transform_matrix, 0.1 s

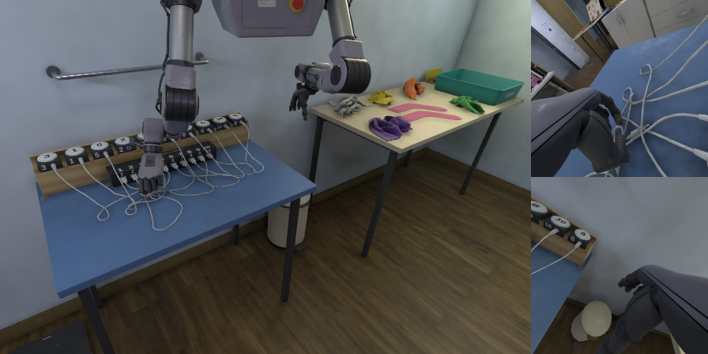R 190 -250 205, 0 0 -100, 100 0 0, 96, tips 15 -12 123, 26 105 124, 5 106 125, -16 106 122, -40 102 103. L 60 401 30, 5 -4 -100, 92 -39 6, 6, tips 15 -31 108, 22 -61 110, 5 -43 74, -11 -40 66, -27 -38 60. Base. Camera -948 399 695, 77 -34 -54, -38 -92 4
right matrix: 0.000 1.000 0.000 0.190 1.000 0.000 -0.001 -0.250 -0.001 0.000 -1.000 0.205; gripper: 0.096; thumb: 0.015 -0.012 0.123; index: 0.026 0.105 0.124; middle: 0.005 0.106 0.125; ring: -0.016 0.106 0.122; little: -0.040 0.102 0.103
left matrix: 0.388 0.920 0.049 0.060 0.921 -0.386 -0.042 0.401 -0.019 0.062 -0.998 0.030; gripper: 0.006; thumb: 0.015 -0.031 0.108; index: 0.022 -0.061 0.110; middle: 0.005 -0.043 0.074; ring: -0.011 -0.040 0.066; little: -0.027 -0.038 0.060
base: 0.000 0.000 0.000

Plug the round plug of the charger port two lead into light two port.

right matrix: -0.001 1.000 0.000 0.190 1.000 0.001 0.000 -0.250 0.000 0.000 -1.000 0.205
left matrix: 0.387 0.921 0.051 0.060 0.922 -0.385 -0.041 0.400 -0.018 0.063 -0.998 0.025; thumb: 0.015 -0.032 0.108
